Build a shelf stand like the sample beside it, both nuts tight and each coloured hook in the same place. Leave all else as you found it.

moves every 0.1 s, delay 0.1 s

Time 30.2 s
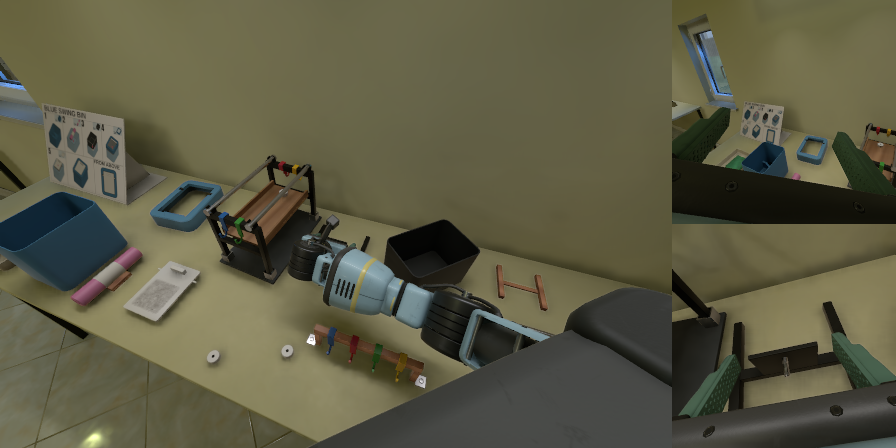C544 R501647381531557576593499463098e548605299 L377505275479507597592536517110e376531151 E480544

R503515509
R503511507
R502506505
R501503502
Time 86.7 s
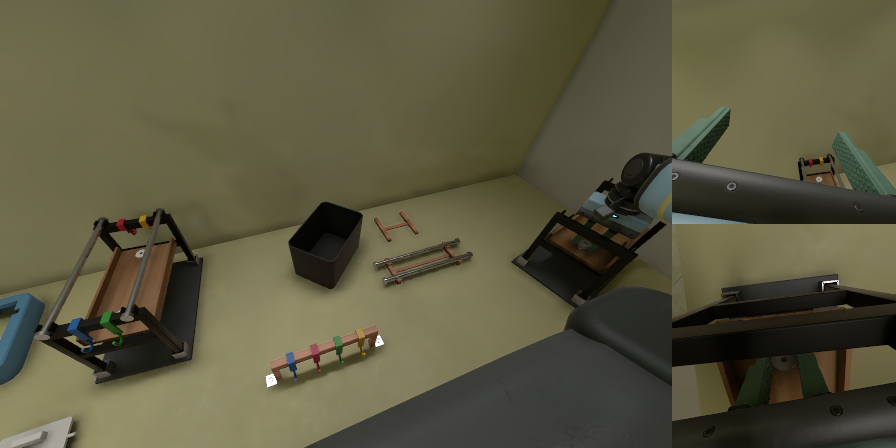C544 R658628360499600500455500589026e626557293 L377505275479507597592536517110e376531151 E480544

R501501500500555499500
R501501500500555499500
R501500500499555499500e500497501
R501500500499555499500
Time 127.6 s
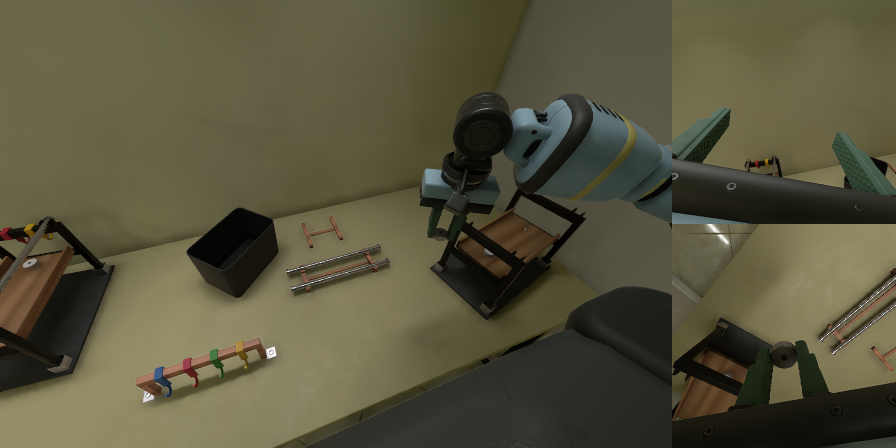C544 R553594340501600500402501522026e618550302 L377505275479507598592536517110e376531151 E480544

R550499525
R550500525
R549502524
R548504524
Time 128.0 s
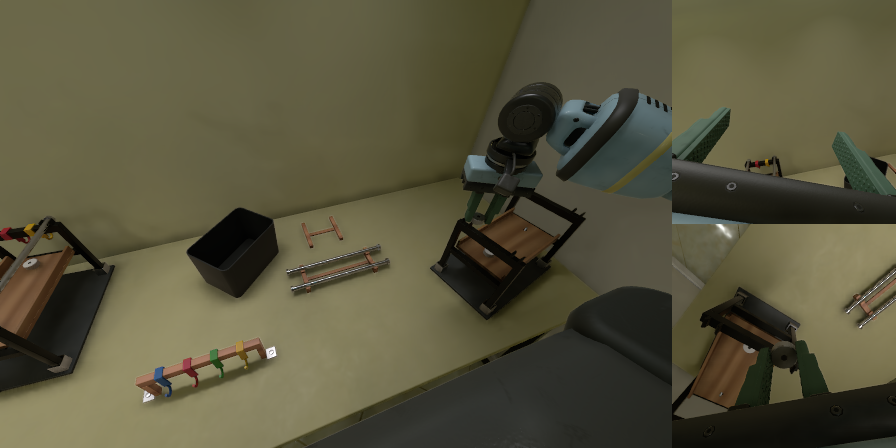C544 R575594350501600500402501522026e626549294 L377505275479507597592536517110e376531151 E480544

R546505524
R545507523
R545509522
R544509522501500499500
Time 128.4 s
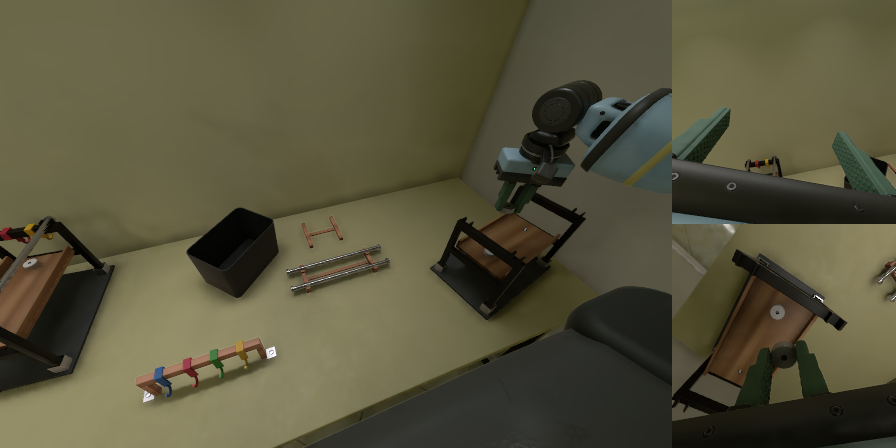C544 R597596361501600500402501522026e628549291 L377505275479507597592536517110e376531151 E480544

R543510522
R542511522
R540512521
R535515518e490501512
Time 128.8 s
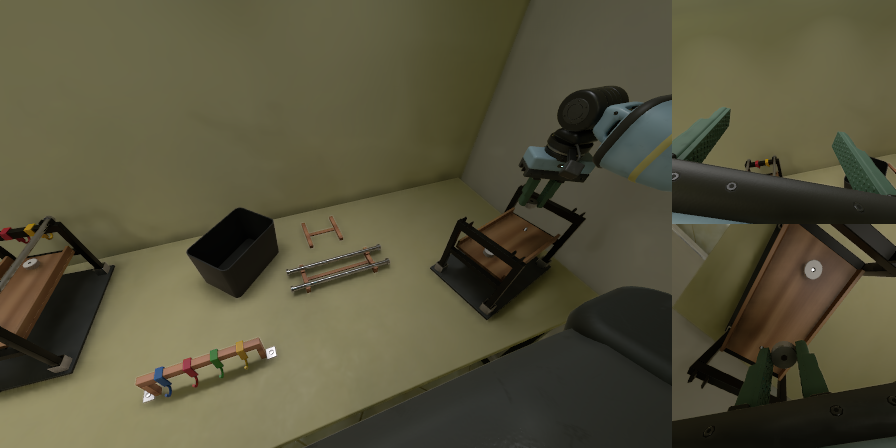C544 R616601370502600501402502522026e626550293 L377505275479507597592536517110e376531151 E480544

R527518515
R519520511
R512522507
R506522503
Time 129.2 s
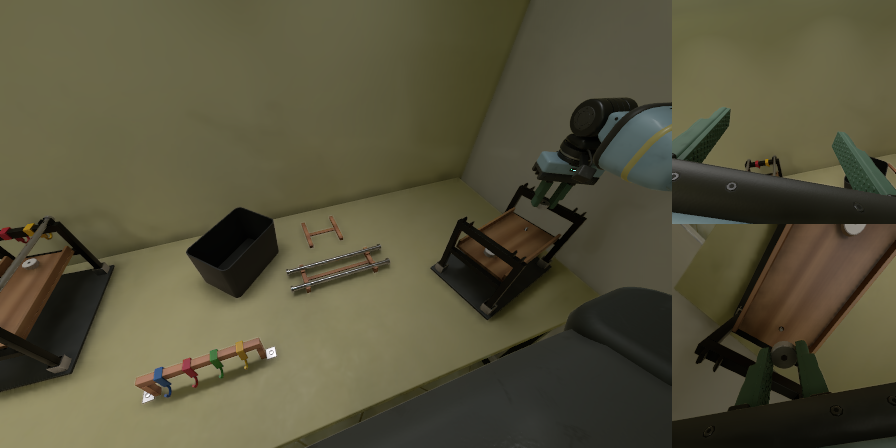C544 R629608376502600501402502522026e622551298 L377505275479507597592536517110e376531151 E480544

R501519501
R499513500
R500508500
R500504500
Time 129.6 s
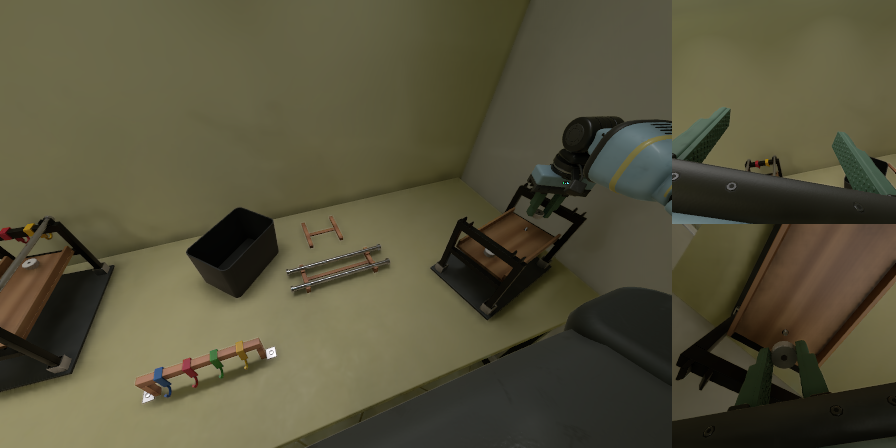C544 R631616376502600501402502522026e620554300 L377505275479507597592536517110e376531151 E480544

hold
hold
hold
R500504500
R499508500500500501500
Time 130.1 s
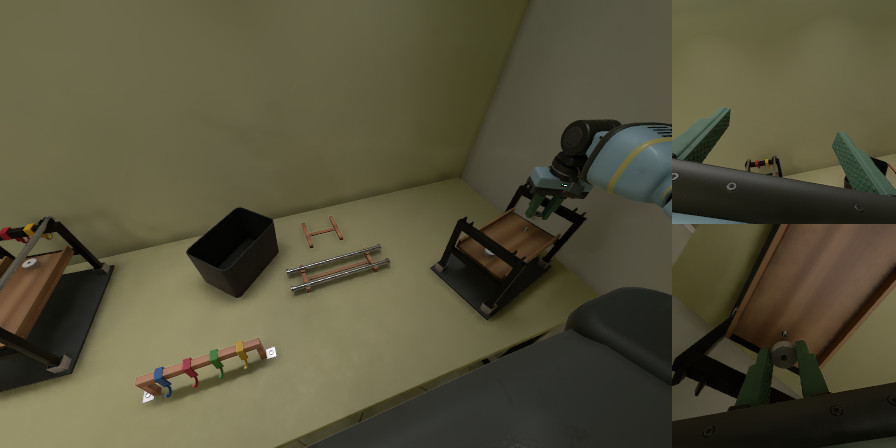C544 R631617376502600501402502522026e620555300 L377505275479507597592536517110e376531151 E480544

R499512499499500502500
R499514499
R499512500500500501500
R499507500
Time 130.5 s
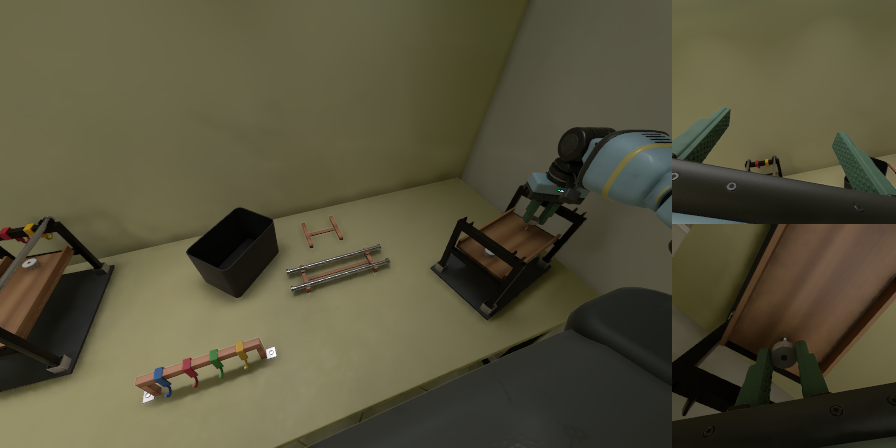C544 R631622376501600500402501522026e619557300 L377505275479507597592536517110e376531151 E480544

R500503500
R500501500
hold
hold
hold
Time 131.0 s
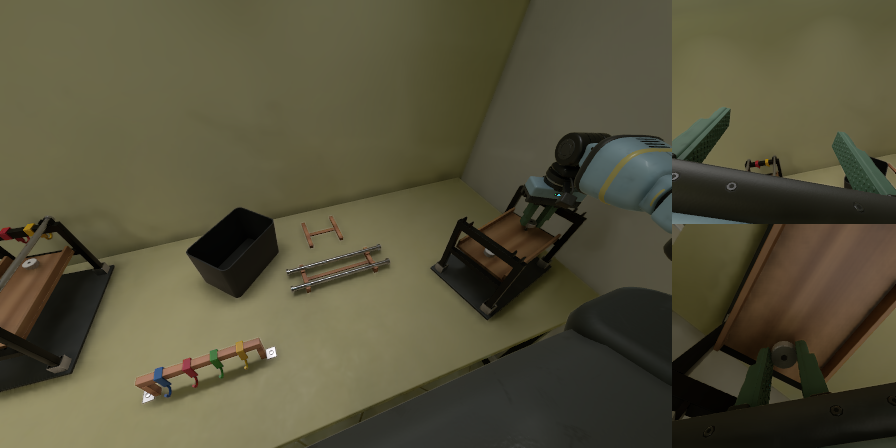C544 R630624376500600500402500522026e619557301 L377505275479507597592536517110e376531151 E480544

R500501500
R500503500499500500500
R500505500
R500505500
R500505500
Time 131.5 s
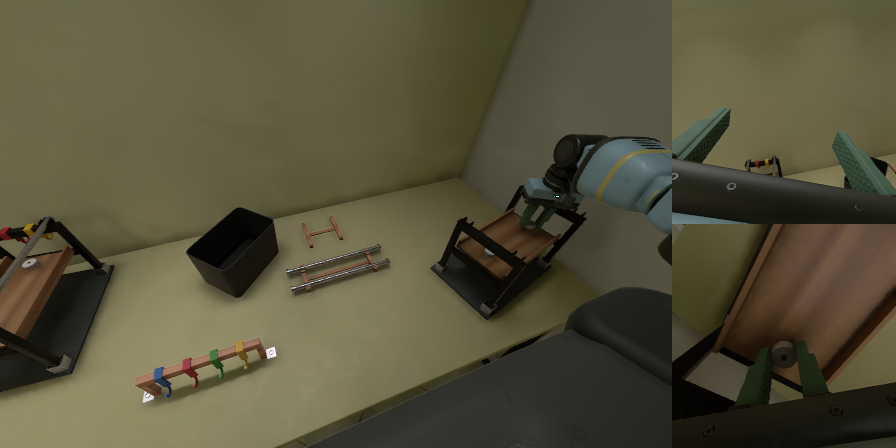C544 R631625376500600500403500522026e618558301 L377505275479507597592536517110e376531151 E480544

R500505500
R500505500
R500505500
R500500500
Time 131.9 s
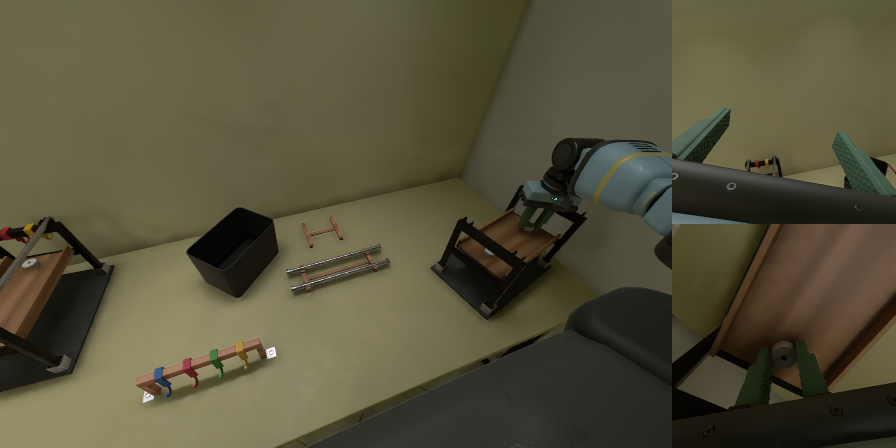C544 R631627376501600500402501522026e617559302 L377505275479507597592536517110e376531151 E480544

R500500500
hold
hold
hold
hold
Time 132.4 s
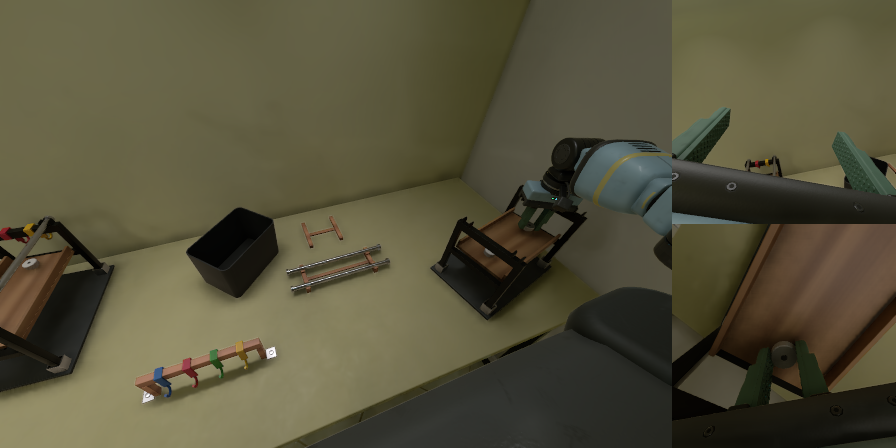C544 R631627376500600500402501522026e617559302 L377505275479507597592536517110e376531151 E480544

R499500500500522500500
R499500500500544500500
R499500500500551501500
R500500500500552500500
